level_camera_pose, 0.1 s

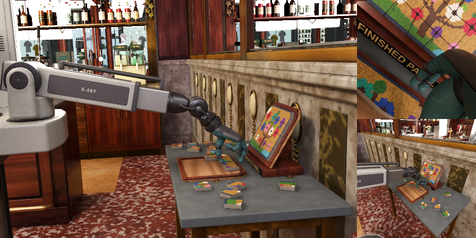R 174 365 1299, 4 100 1, 100 -4 8, 51, tips 15 11 122, 24 77 123, 6 78 123, -8 29 65, -17 31 57. Base. Camera 410, -1 16 99, 100 4 0
R543591575504600501600496508051t500500500i500500500m500500500r500500500l500500500 B500500500

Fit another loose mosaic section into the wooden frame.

R542586565504600501598496517055t500501500i500504500m500504500r499501505l500501510
